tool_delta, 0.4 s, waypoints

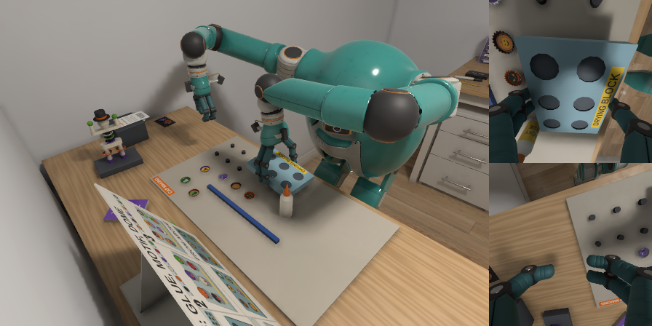R -158 440 875, 1 100 0, 46 0 -89, 41, tips 0 -30 129, 12 29 131, -12 29 131. L 73 502 652, 11 99 -12, 75 -1 66, 106, tips 0 63 146, 12 -60 147, -12 -60 147. Base. Camera 557, -3 59 81, 100 5 0

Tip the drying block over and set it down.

R500500500500500500501t500500500i500500500m500500500 L494498521500483500485t500471502i500523501m500524501 B500500500
